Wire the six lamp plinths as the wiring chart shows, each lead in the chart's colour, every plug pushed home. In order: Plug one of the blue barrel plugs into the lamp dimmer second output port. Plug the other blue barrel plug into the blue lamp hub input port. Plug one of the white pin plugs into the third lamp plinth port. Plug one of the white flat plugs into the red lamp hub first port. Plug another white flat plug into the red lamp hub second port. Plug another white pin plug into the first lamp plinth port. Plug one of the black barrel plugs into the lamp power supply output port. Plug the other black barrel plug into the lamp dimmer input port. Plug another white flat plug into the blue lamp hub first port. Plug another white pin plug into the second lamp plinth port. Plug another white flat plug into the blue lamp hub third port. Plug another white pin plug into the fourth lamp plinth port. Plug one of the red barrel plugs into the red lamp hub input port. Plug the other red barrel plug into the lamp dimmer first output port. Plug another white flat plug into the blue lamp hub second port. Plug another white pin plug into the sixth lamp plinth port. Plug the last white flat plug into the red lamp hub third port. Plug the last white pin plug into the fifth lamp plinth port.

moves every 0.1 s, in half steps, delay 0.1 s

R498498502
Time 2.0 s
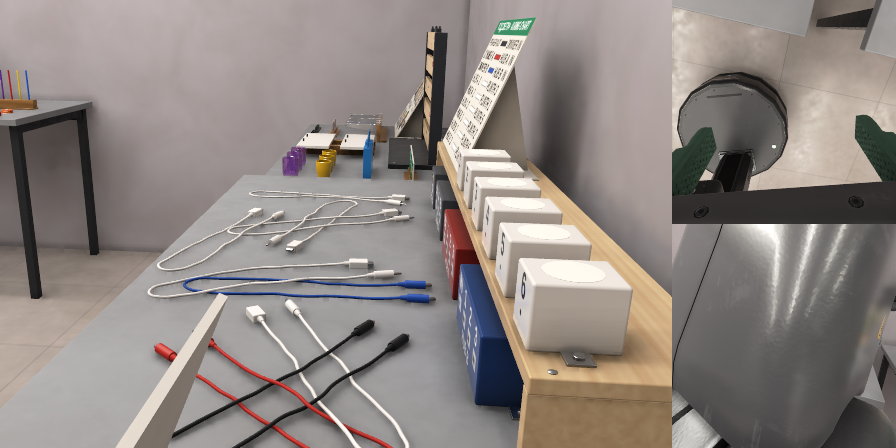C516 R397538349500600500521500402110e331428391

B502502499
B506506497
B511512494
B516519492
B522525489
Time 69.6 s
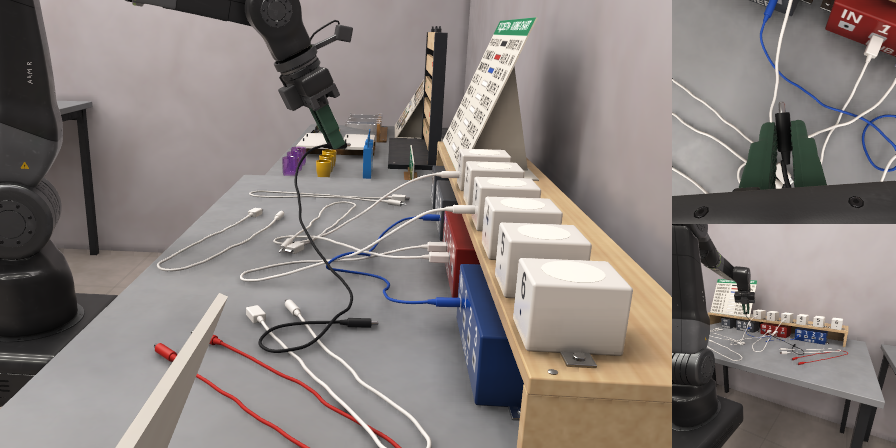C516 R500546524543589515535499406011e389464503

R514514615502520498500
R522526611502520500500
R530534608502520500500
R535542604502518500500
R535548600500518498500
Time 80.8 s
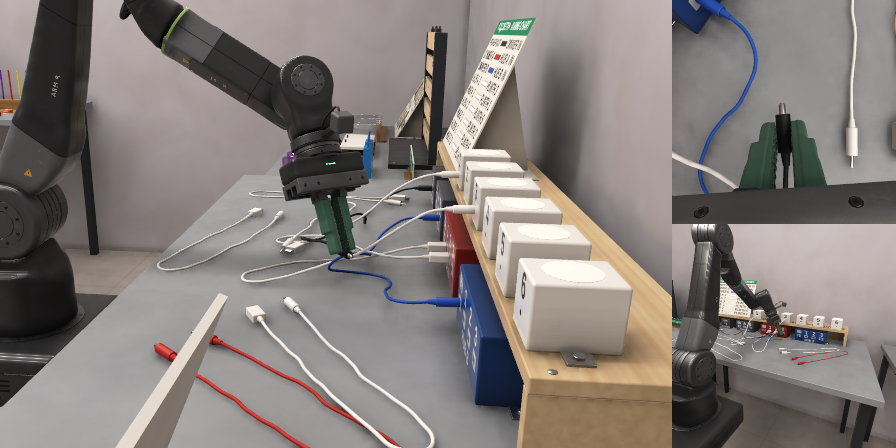C516 R501569465527589463419500442011e409468498

R496466610500472500500
R506484618500470500500
R510496623502468500500
R512500623502468500500
R512500623502468500500
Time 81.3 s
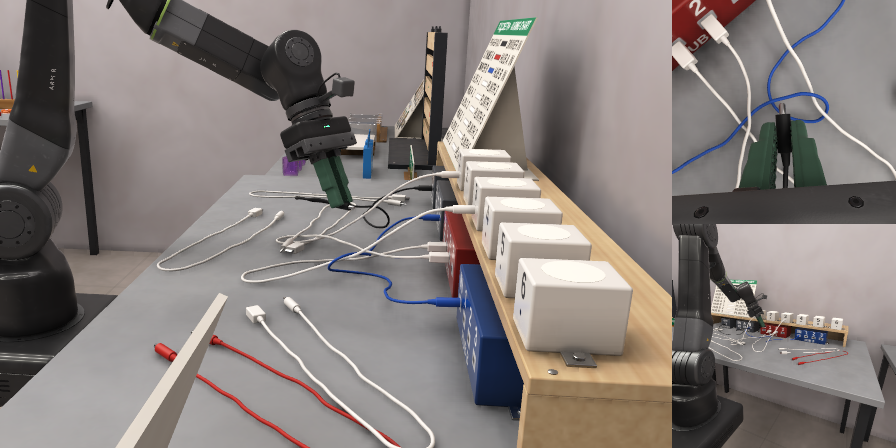C516 R503564497536589472439500421011e402467506

R510502623500468500500
R510502623500468500500
R512500625502466500500
R512500625502466500500
R512502623502468500500
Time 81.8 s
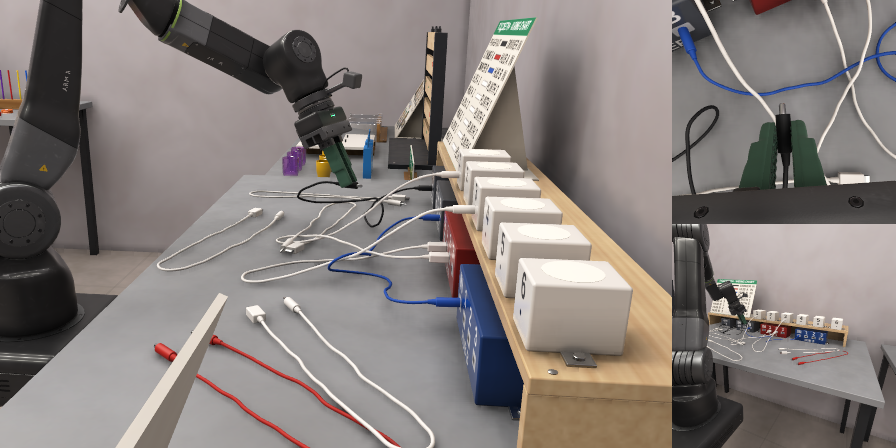C516 R506564532543589484466499406011e405469515

R518506619502468500500
R532518608502470500500
R551532593500474500500
R572544570500482500500
R590550549502490500500
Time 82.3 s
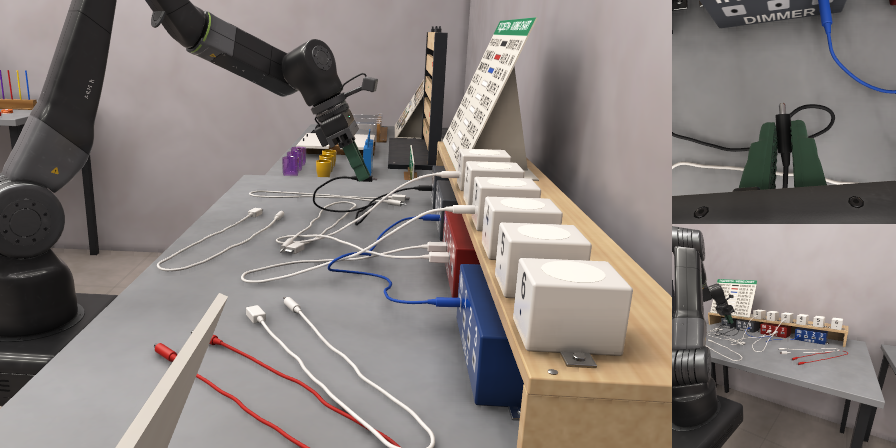C516 R518571559545589495490499401011e418476528

R597550529
R593546517
R572532508
R548520499500500498500
R524508495
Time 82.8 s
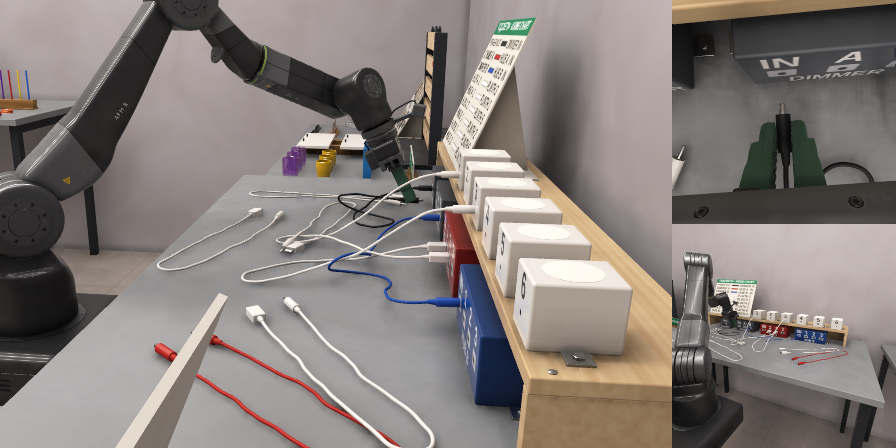C516 R540581564545589496492500400011e435490536

hold
hold
hold
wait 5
R506498496
R514498495500498500500
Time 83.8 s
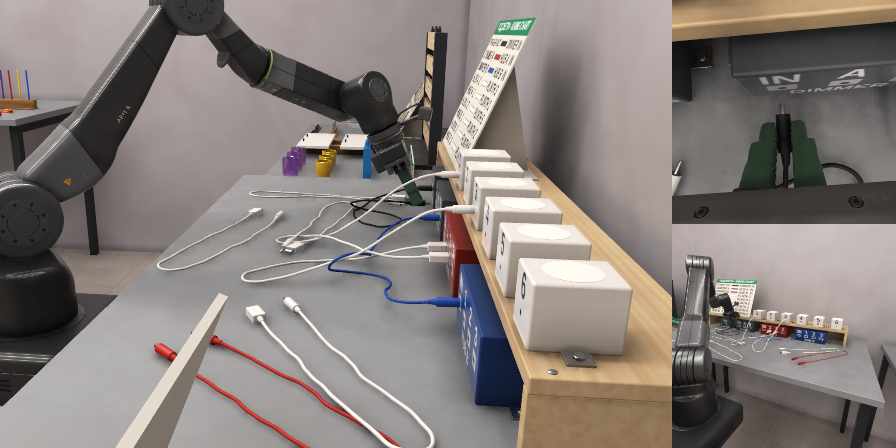C516 R541582564545589496492500400011e437491536

R516498495
R514498497
R514498499
R516498497
R520498497
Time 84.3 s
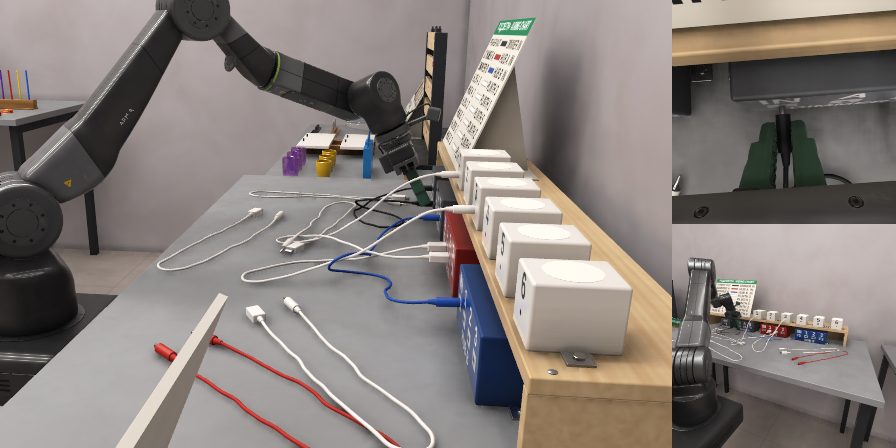C516 R545582563544590496493499400011e440494536

R522498497
hold
hold
R502496498
R496496500
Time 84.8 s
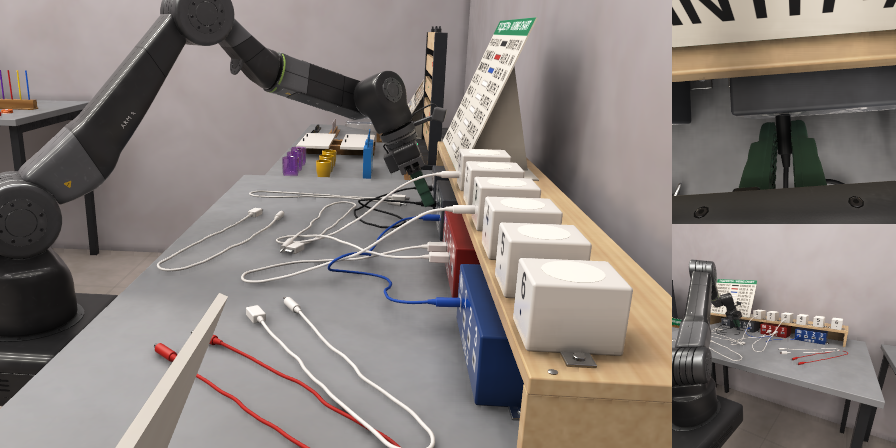C516 R546582563544590496492499400011e440494536

R494496500
hold
hold
R498496498
R500498498500500500512
hold
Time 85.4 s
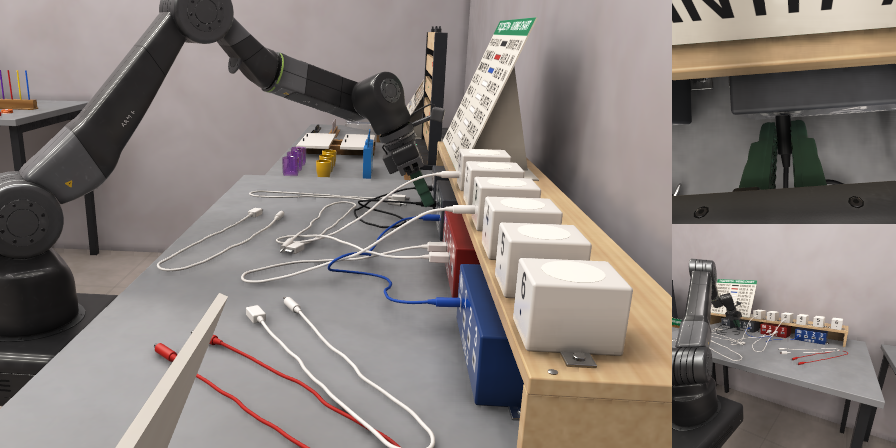C516 R546582563545589496493500400011e440494536

hold
hold
hold
hold
R496494500
R488476499
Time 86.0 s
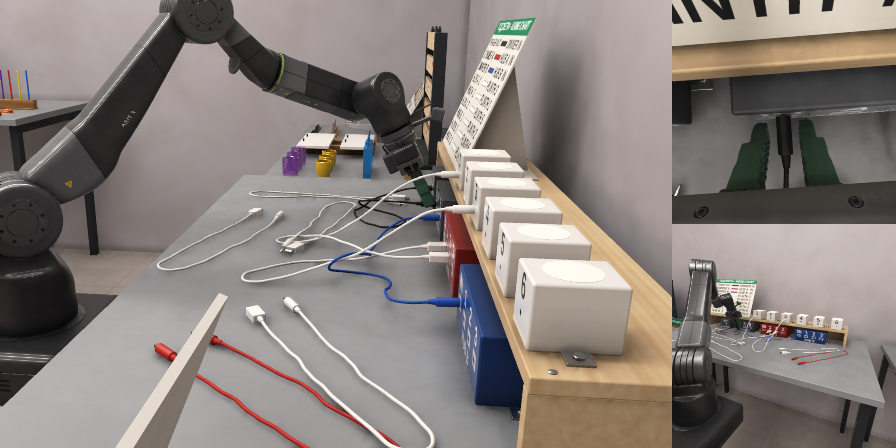C516 R546582563545589496493500400023e440494536

R474456495500498500500
R455440480500488500500
R438436459500478500500
R427438440500470500500
R422444430500464500503
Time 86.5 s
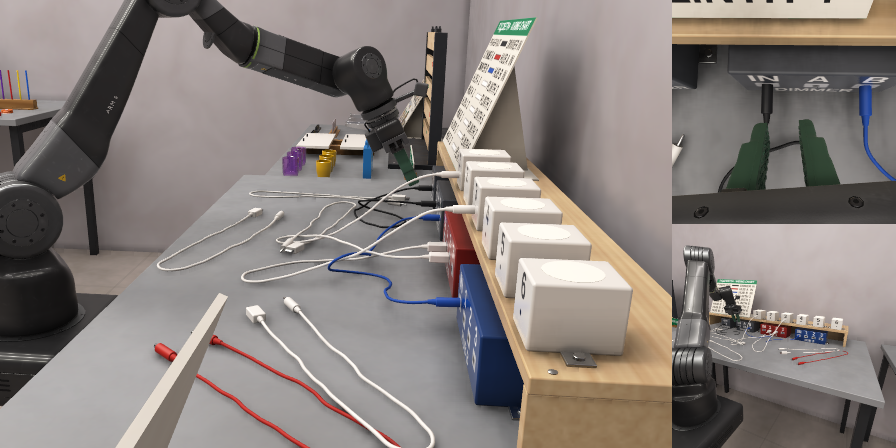C516 R533567556545589503508499400023e425480526

R420446424500462500500
R420446424500460502500
R420446426500460502500
R420446426500460500500
R418450422500460502500
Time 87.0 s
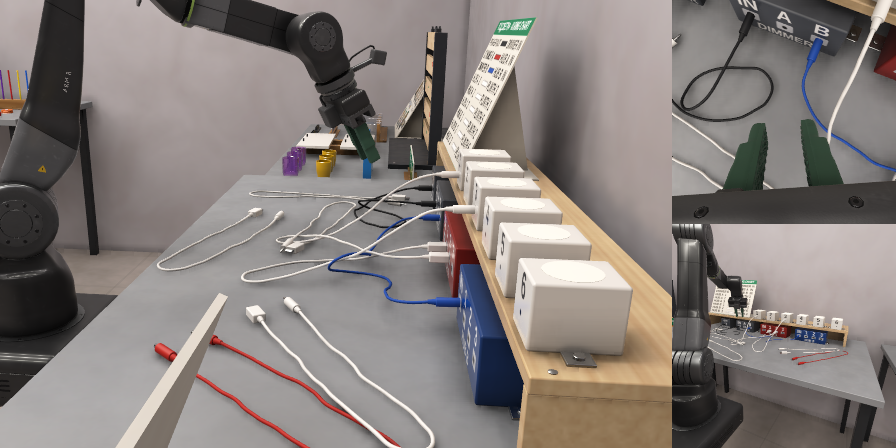C516 R511552535542589520545500411026e401467508

R420454418500458502500
R424462412500456502500
R427470408498452502503
R433480402498450502500
R437492397500448502500
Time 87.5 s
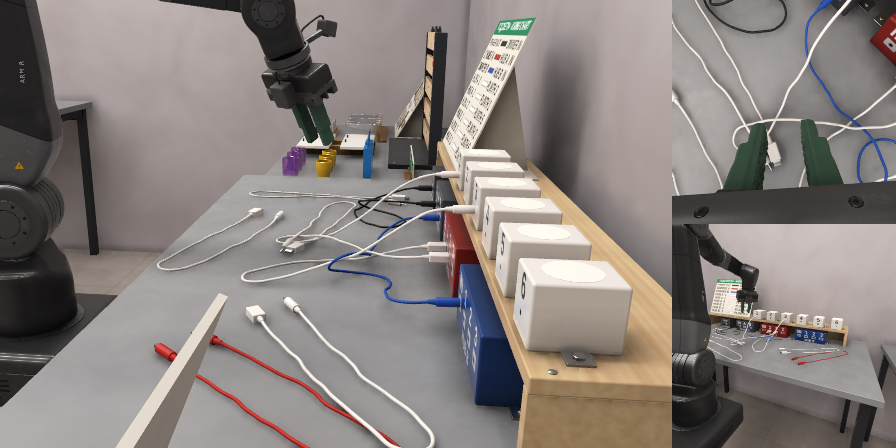C516 R490543511529589536579499438029e384463498

R448508391500446502500
R456520388498446502500
R468534386498446502500
R478546389500446502500
R486558391500448502500
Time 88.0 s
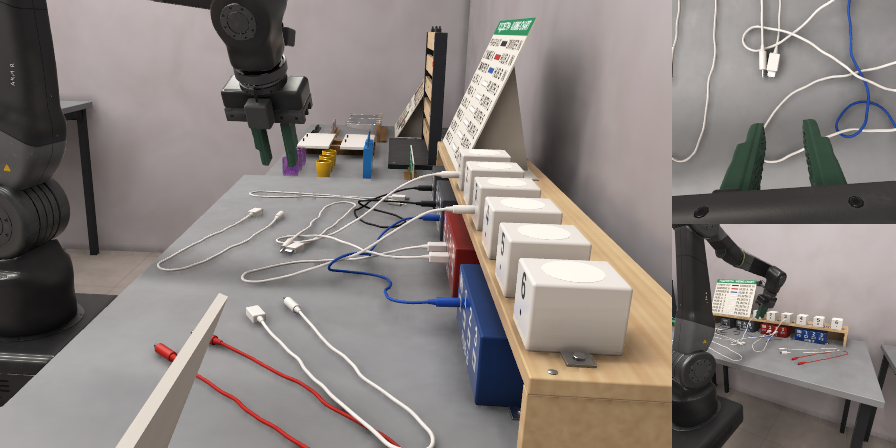C516 R478550480507589545599499485029e395465492

R492564391498450502500
R494566392498452502500
R494564394498452502500
R495562400498454500500
R497558412498460500500
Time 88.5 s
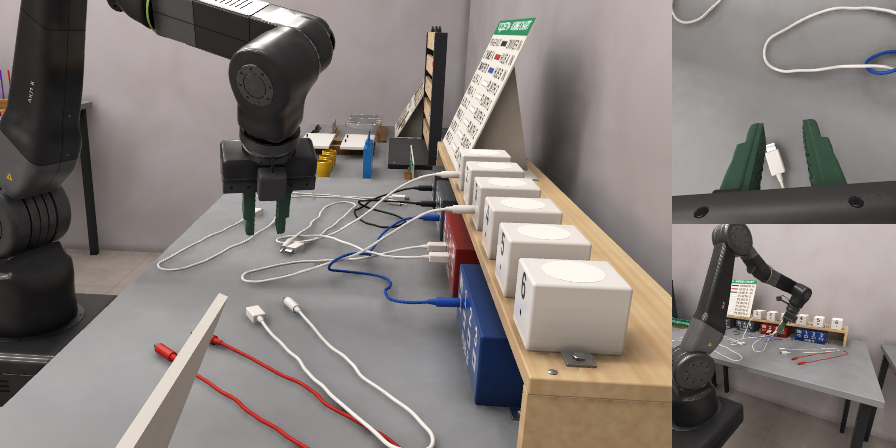C516 R476567452487589544595499531029e417474477

R495550440498472502500
R498538468498486502500
R499520486498494500500
hold
hold
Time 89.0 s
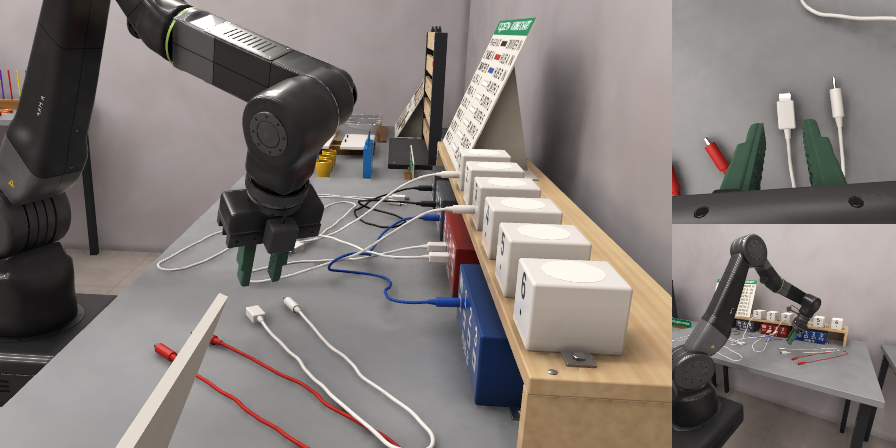C516 R475575442480589541590500544029e424478471

hold
hold
R498500502
R498500504
hold
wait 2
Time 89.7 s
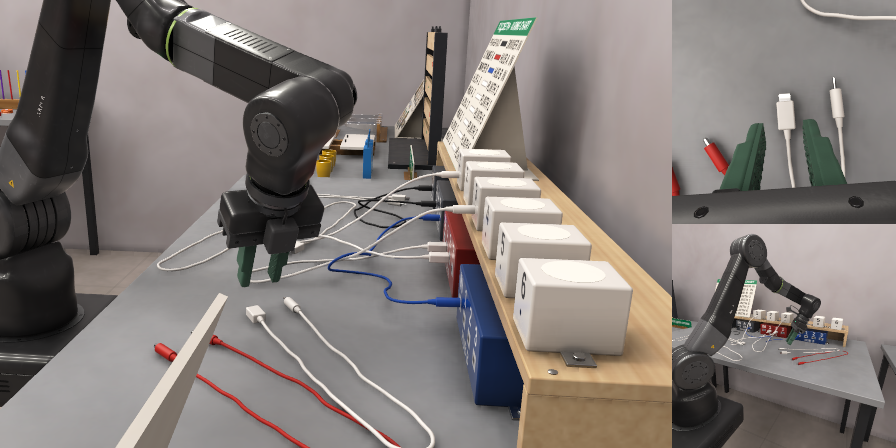C516 R476576443480589540590500544029e424478471

R495518510
R493536516
R493546518
R491546516
R493540512
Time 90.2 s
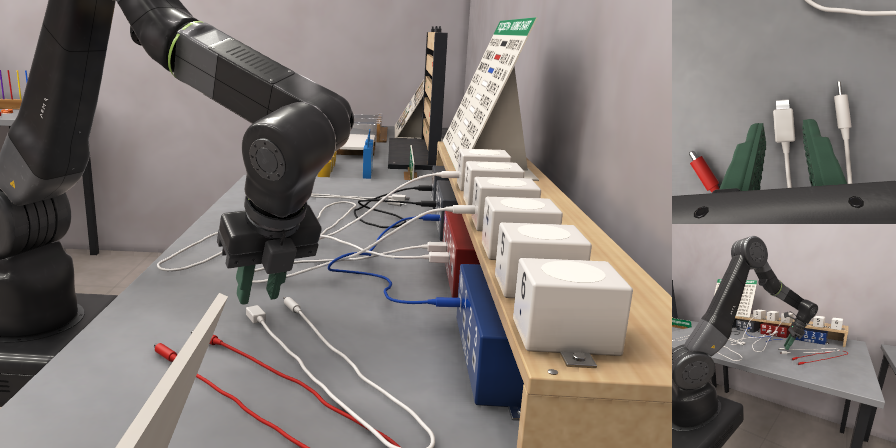C516 R474585446480589541590500544029e427480471

R496528506
R498514502
hold
hold
R498498502500500500482
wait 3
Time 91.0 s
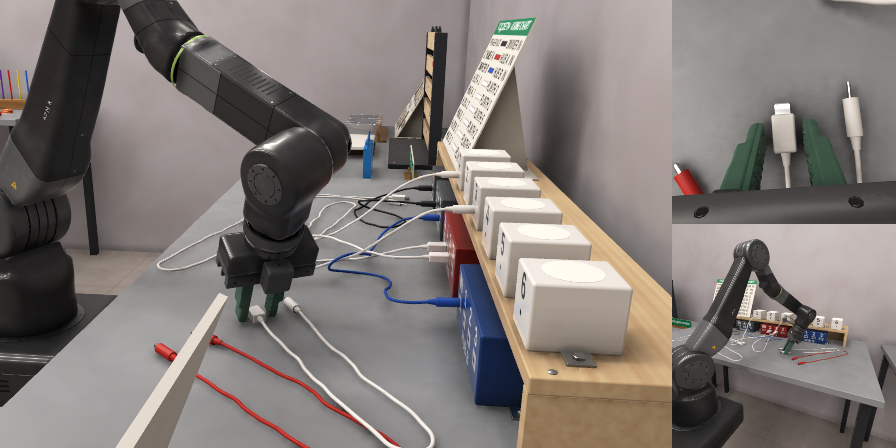C516 R474589447480589541590500544029e428481470

hold
hold
R498496502
R498480500500500500493
R498464500
R498458498
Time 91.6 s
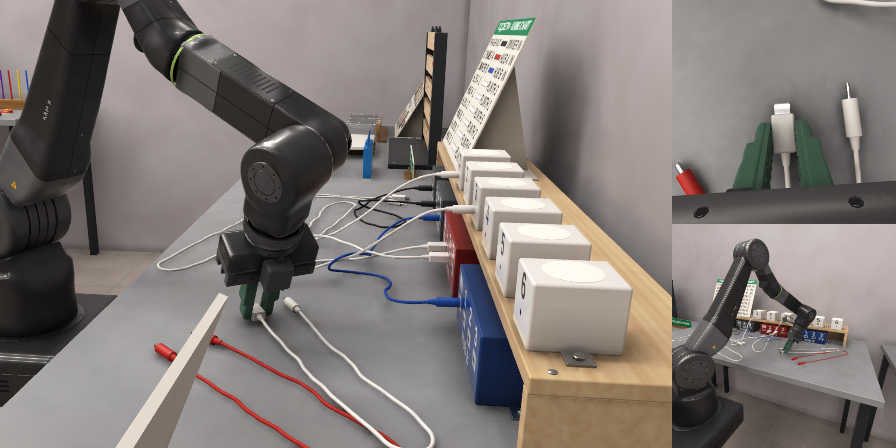C516 R474587446480589541590500544017e426480471

R500464496
R500480498
hold
R498498502
hold
R500498500500502500500
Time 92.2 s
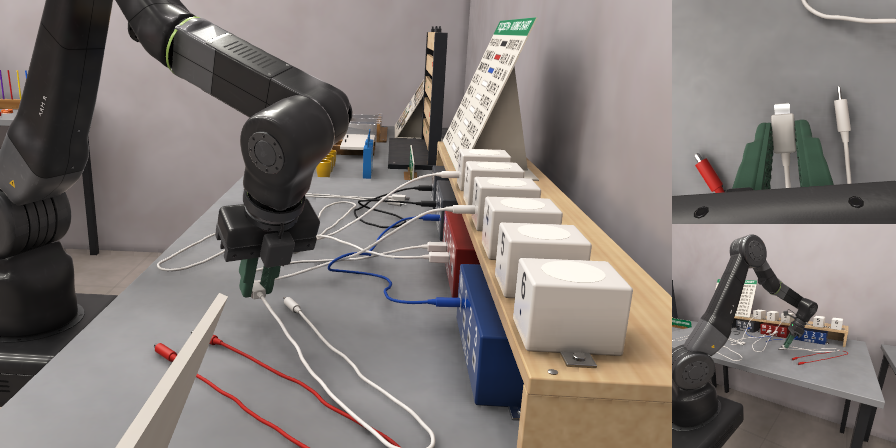C516 R474581446480589541590500544017e425479472

R508498498500512500500
R520496497500526500500
R534496496500542498500
R546494492500556498500
R553494489500564498500
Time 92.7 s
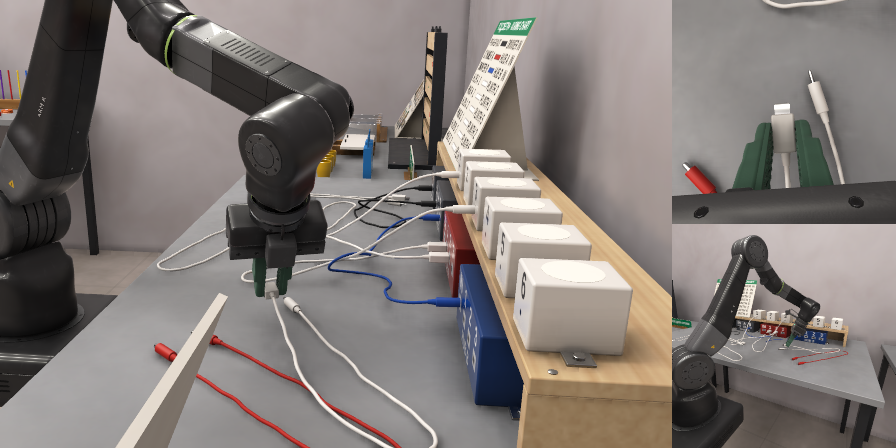C516 R482580444494589545599500514017e425479470

R555494487500566500500
R555494487500566500500
R555494487500566498500
R553494487498566498500
R553494485498568500500
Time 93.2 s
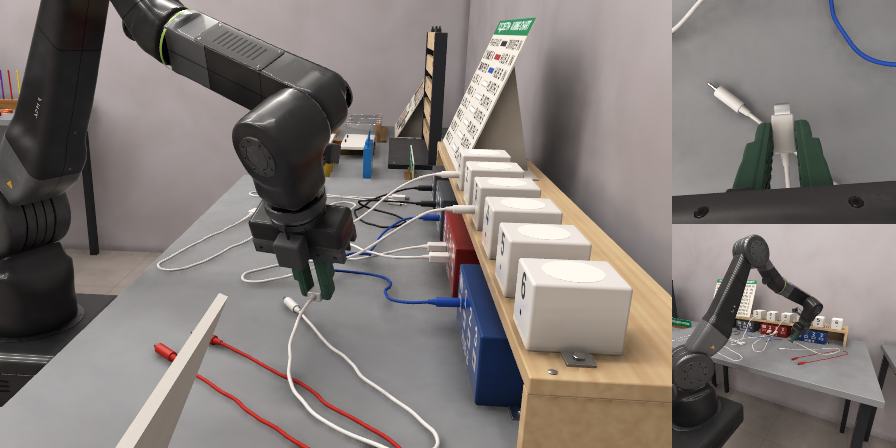C516 R498579440522589540588500452017e424479469

R555492485500568500500
R553492483500566498500
R551494481498566498500
R551494483498568500500
R551492483500568500500
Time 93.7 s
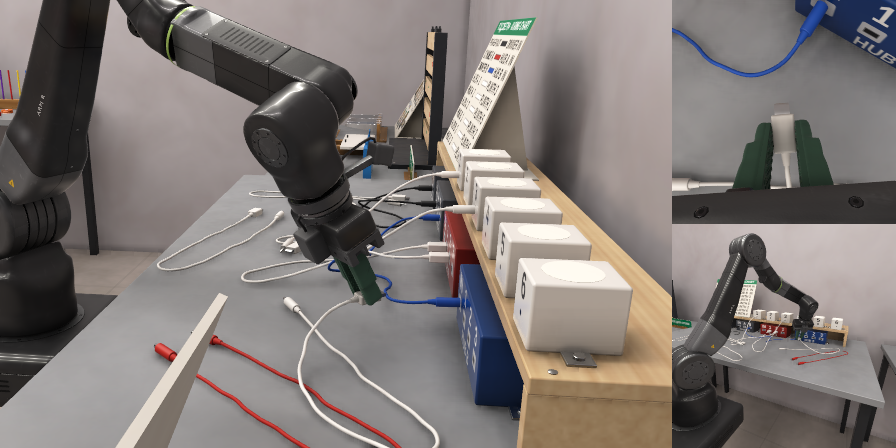C516 R513578435541589518540500409017e424478473

R549494481500566498500
R551502481498558498500
R553512485498548500500
R545518490498530500500
R532520496498514498500
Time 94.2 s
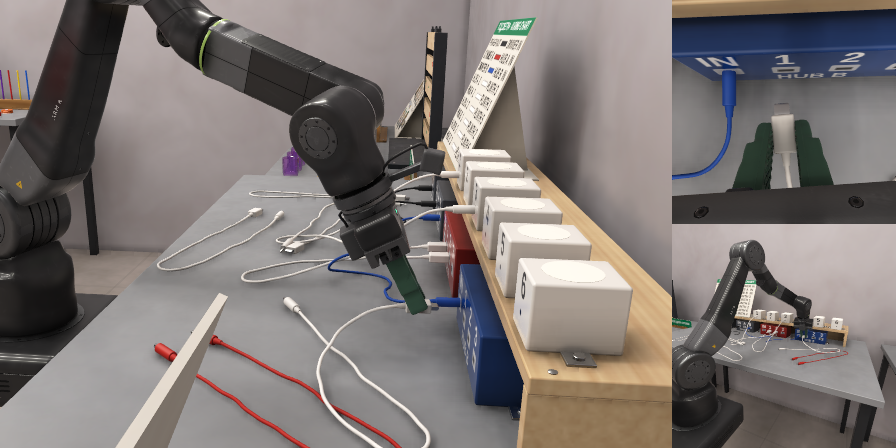C516 R527580430545589496493499400017e432482475

R514512501
R502502500500500500500
hold
hold
R508500500
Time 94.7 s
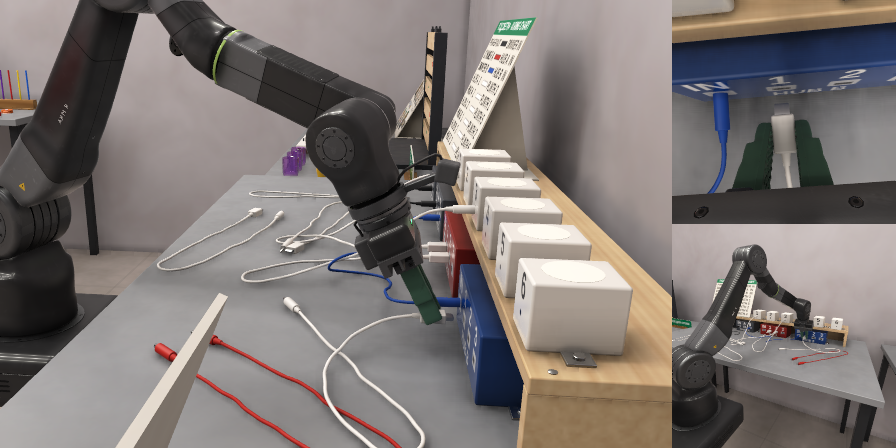C516 R529582429545589495491499400017e434483475

R516500499
R520500499500502498500
R518498499
R518496499500500500500
R520498499
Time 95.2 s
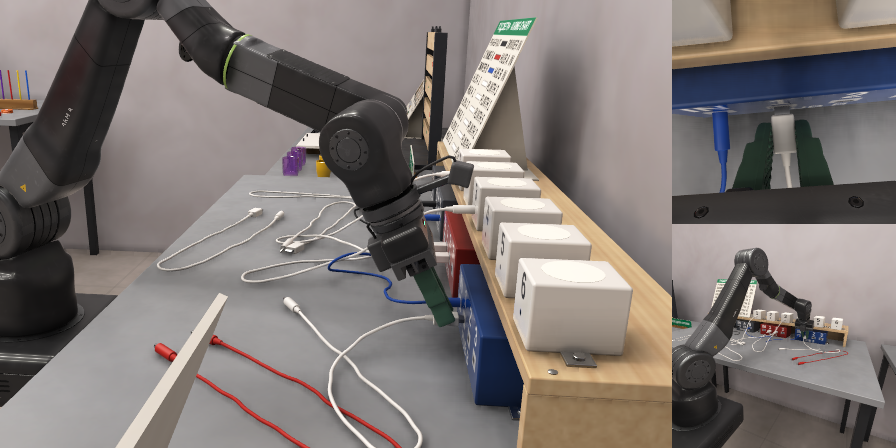C516 R533582429545589496491500400017e437486474

R518498501
R510498501
R500498502500500496500
R494498502
R492498502
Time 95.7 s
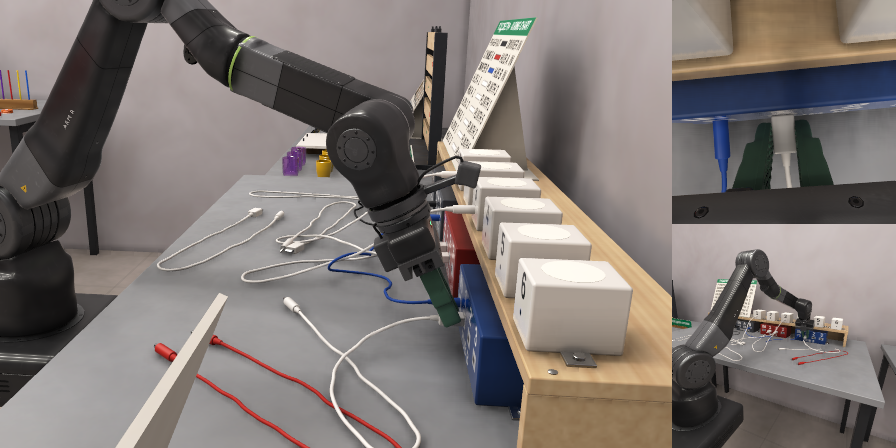C516 R535582429546589496491500400017e437486474

hold
hold
R496496502
R500498502500500502511
hold
R500498502
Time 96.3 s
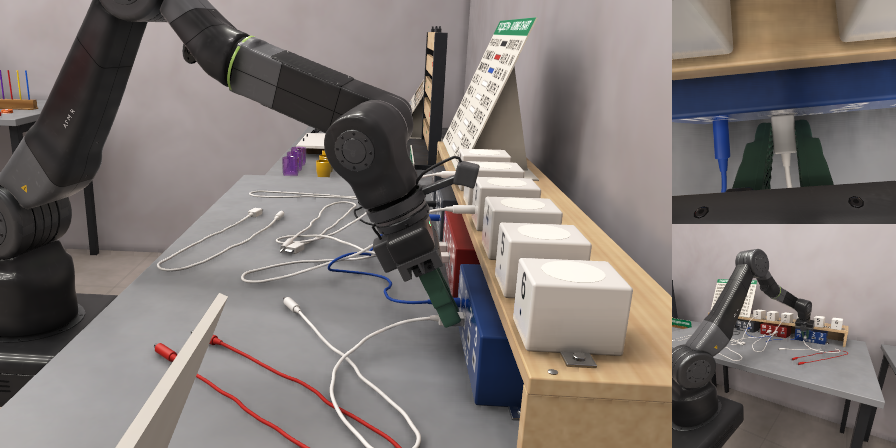C516 R535582429545589495491500400017e438486474

hold
hold
hold
hold
hold
R496494502
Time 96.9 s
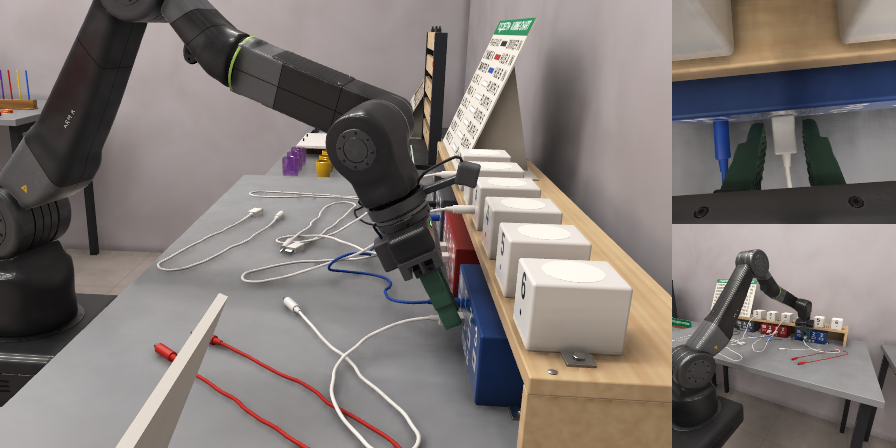C516 R535582429545589495491500400028e438486474

R488478503
R478460505500496500500
R465456510500482500500
R459464516500464500500
R455480522500448500500
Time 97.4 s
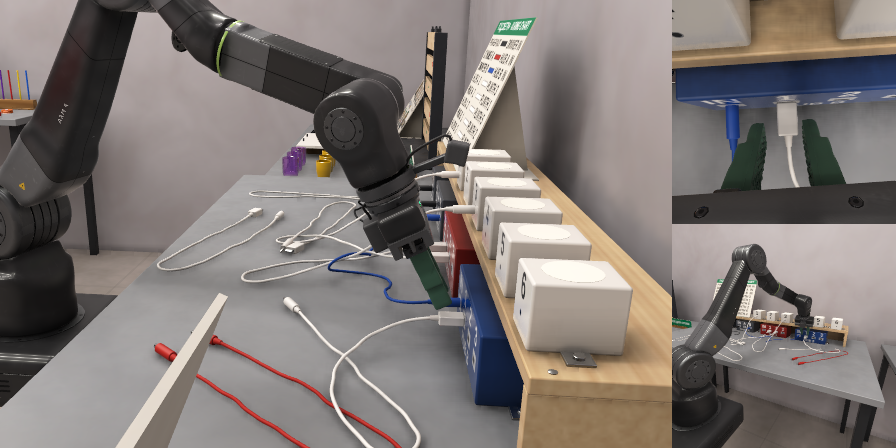C516 R529574431546589500501500400028e430481475

R454494528500434500500
R452498528500428500500
R452498528500428500497
R450498527502428502500
R449500527502428502500
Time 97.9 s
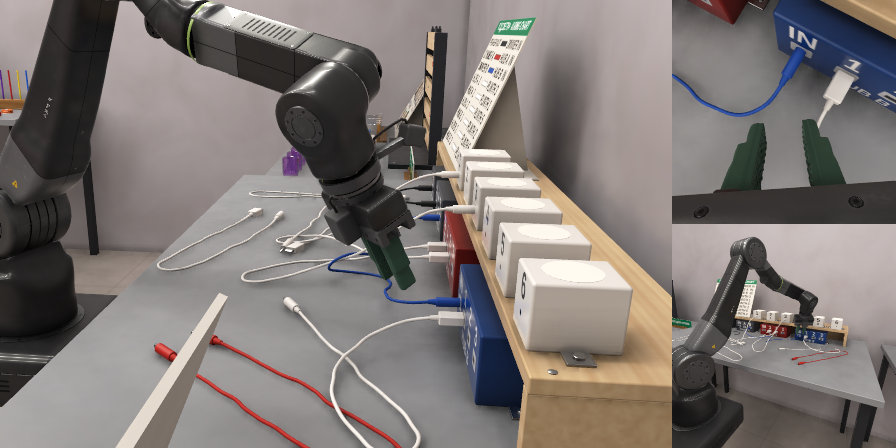C516 R516573438537589527560499420028e427480471

R449500527500428500500
R447498527500428500496
R447498525500430502500
R447500521500430502500
R447500521500428500500
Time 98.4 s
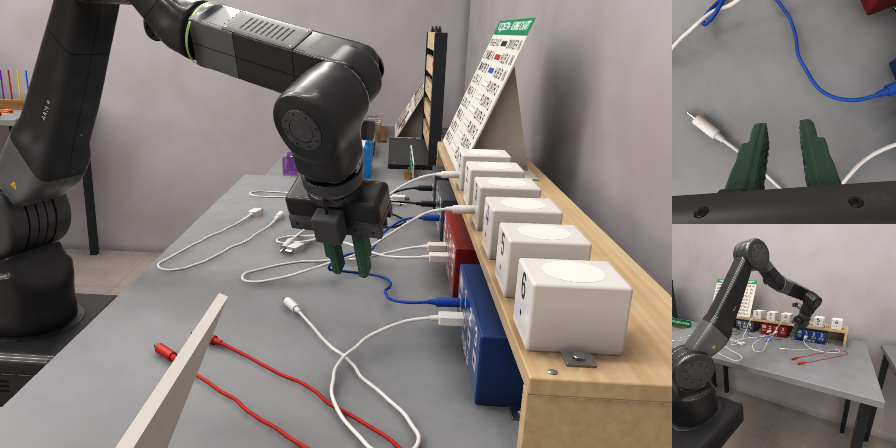C516 R502573445511589544597500476024e428481470

R447500521500428500500
R449500521500432500500
R453502518500438502500
R465510512498454502500
R480518507500474500500
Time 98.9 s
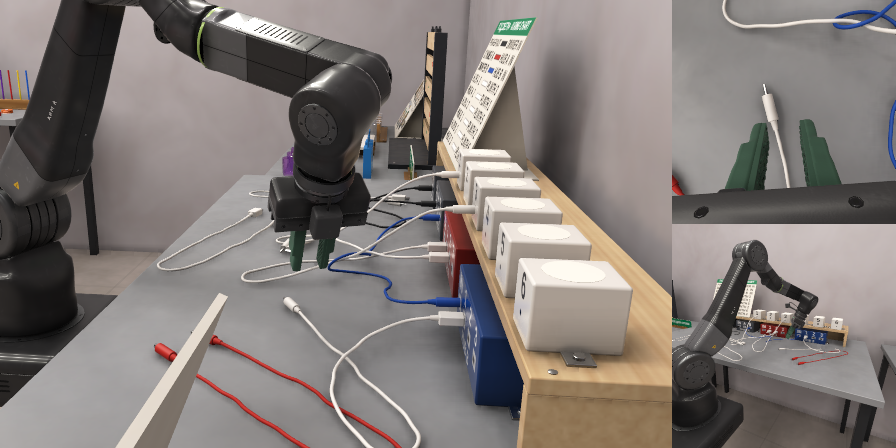C516 R489573450482589542592500539024e430481473

R490512503500488500500
hold
hold
hold
R496516508
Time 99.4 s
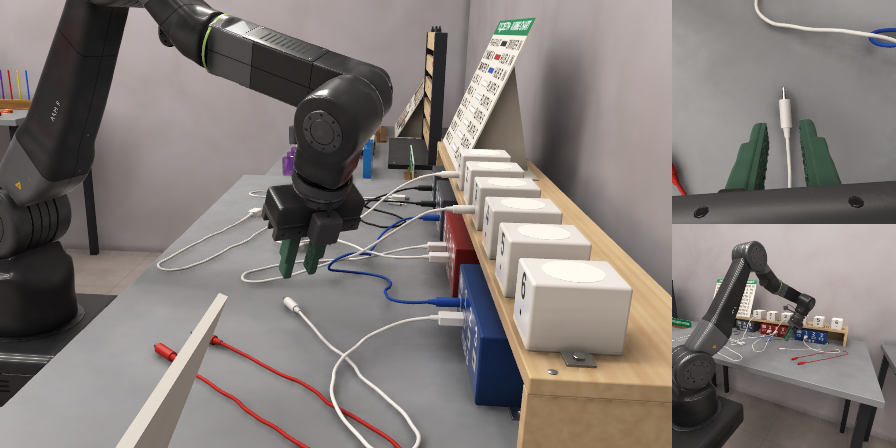C516 R487576450479589540589500547024e430481473

R491536516
R489546519
R489548517
R493540512
R496528506
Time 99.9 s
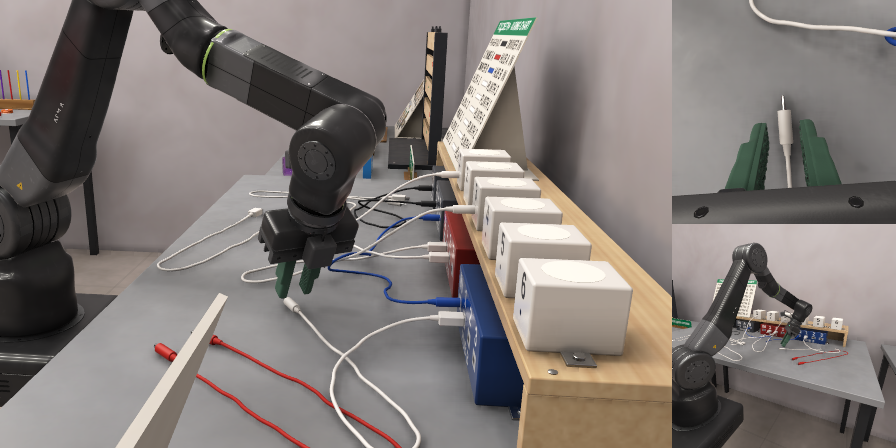C516 R485587454479589540589500546024e433483474

R498514502
hold
hold
R498498500500500500484
hold
hold
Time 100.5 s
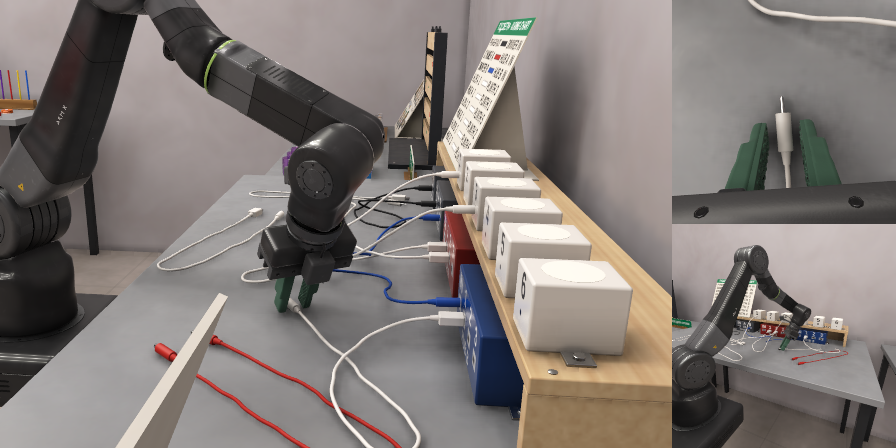C516 R485589454479589540589500546023e434484473

hold
R498496502
R498480502
R498464500500500500497
R500458498
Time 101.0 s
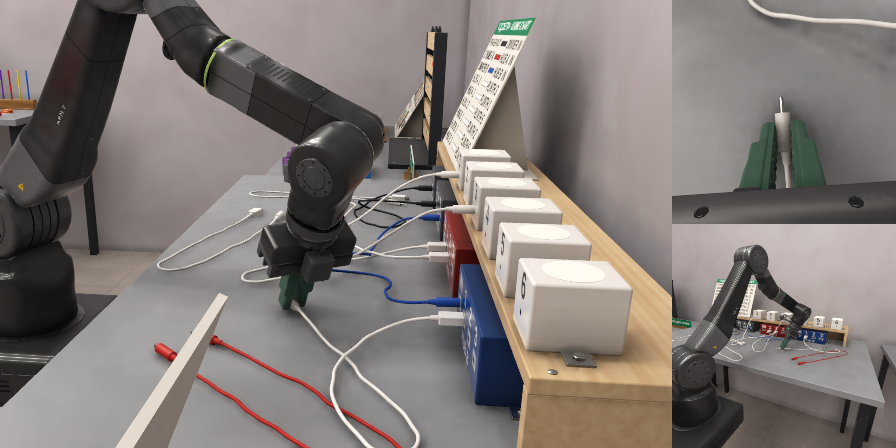C516 R485587454479589540589500546010e432482474

R500464496
R500478498
hold
hold
hold
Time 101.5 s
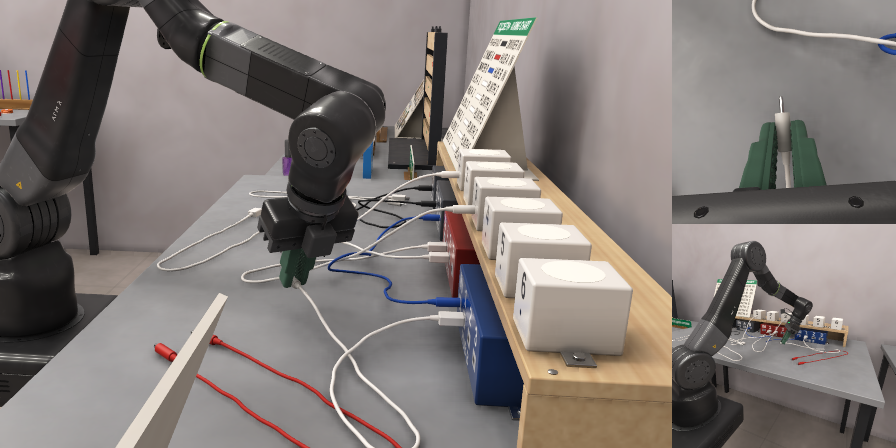C516 R486581453479589540589500546010e431481474

R505490510500510500500
R517478521500524500500
R530464534500538498500
R540454544500550498500
R547448553500560500500
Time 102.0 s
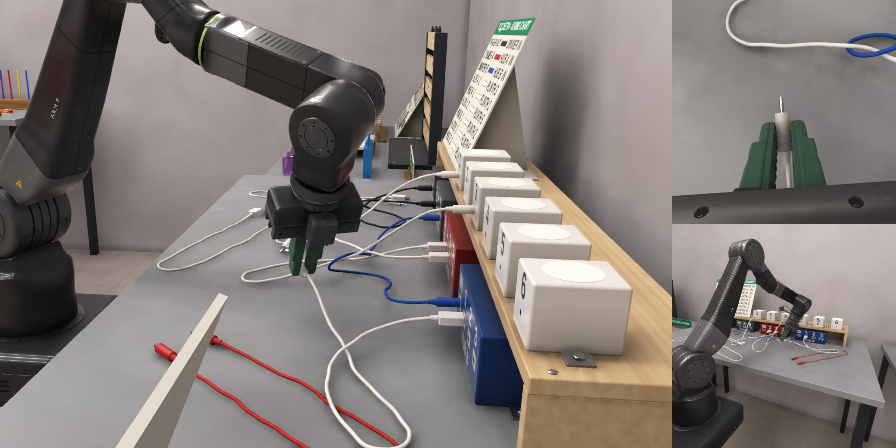C516 R491575459489589544597500525010e427478478

R553446557500566500500
R555450555500568500500
R555452555500570500500
R555458553500570498500
R553462553500568498500
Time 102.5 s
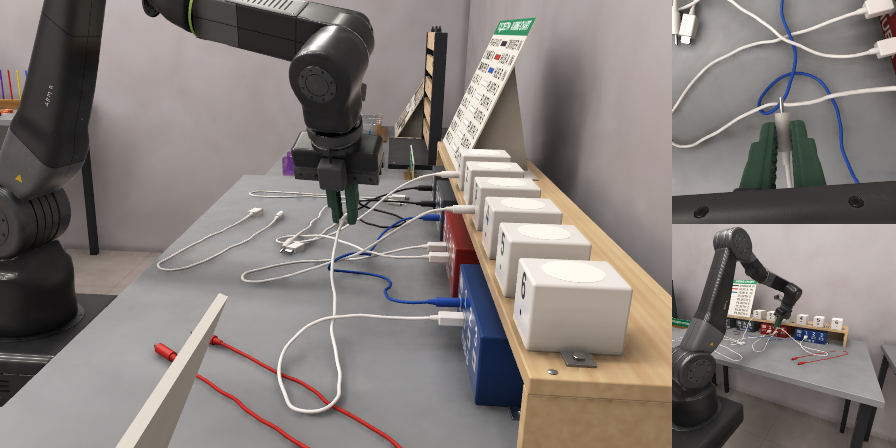C516 R506561474517589541593500462010e417472487

R553470551502568498500
R552478549502570498500
R552488549500570500500
R552496549500570500500
R550504549500570500500
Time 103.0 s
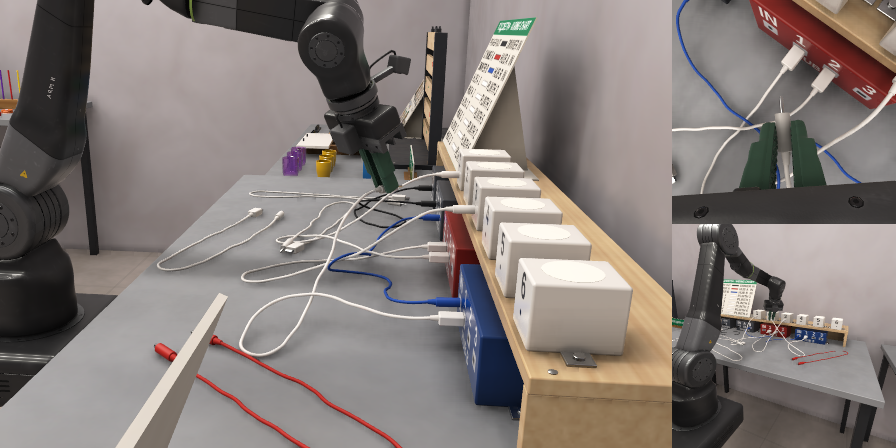C516 R522556487539589522549500413010e414470496

R548508547500568498500
R550510543500562498500
R550510535500552498500
R545508520500534500500
R536506506500516500500
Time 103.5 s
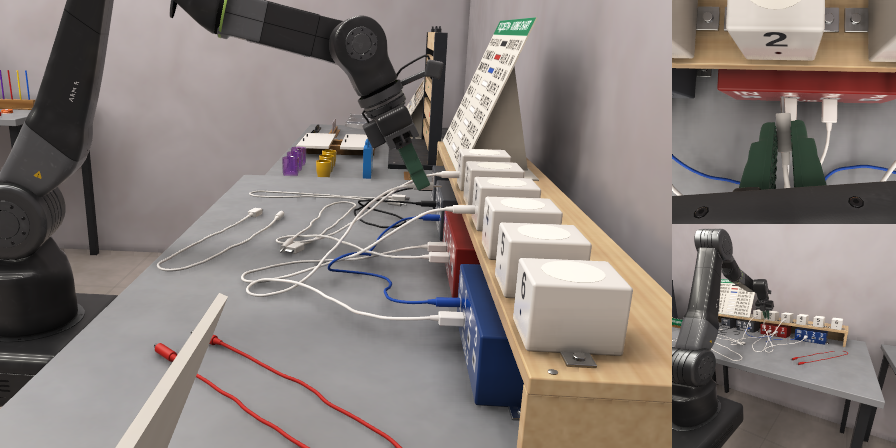C516 R536558499545589498495500400010e424475505

R518502499
R504500498
R498498500500500498500
hold
hold
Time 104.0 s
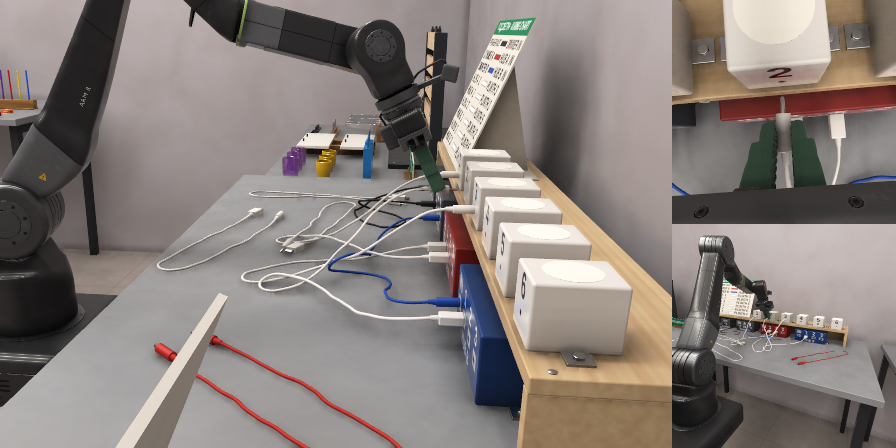C516 R540559499545589495491500400010e426476505

R498498498
hold
R498498498
R498498496
hold
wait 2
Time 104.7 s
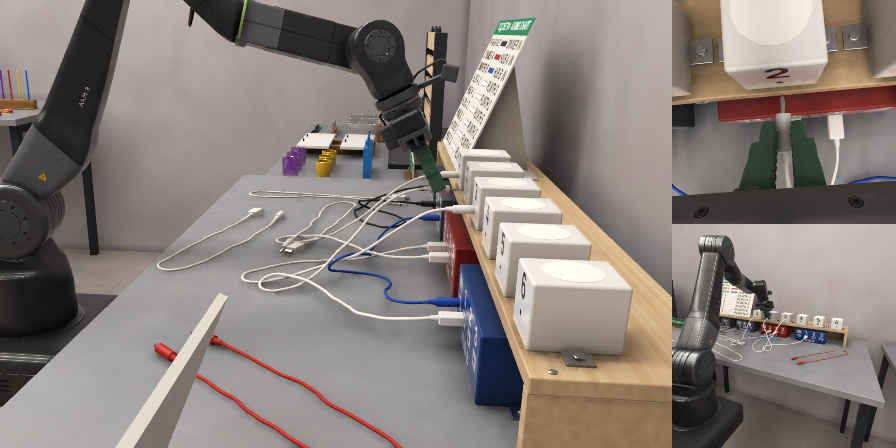C516 R540559498546589496491500400010e426476505

R506498498500498500500
R514498499500494500500
R516500499
R514498499
R516498499
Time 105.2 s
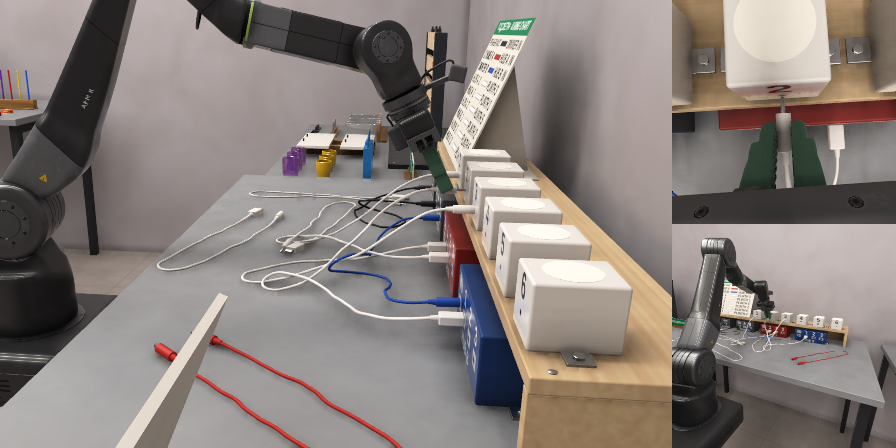C516 R544559498545589497493500400011e429478505

R518498497
R522498497
R520498499
R518498499
hold
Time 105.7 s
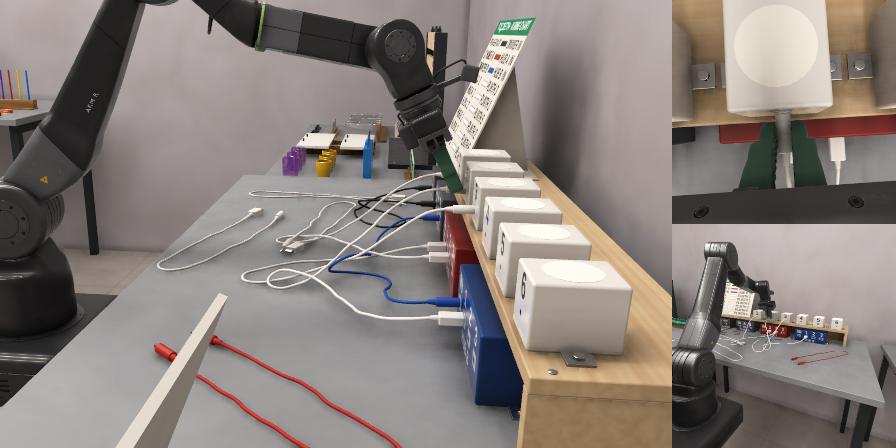C516 R547559498544590497493500400011e433480505

R500498500
R492498500
hold
hold
hold
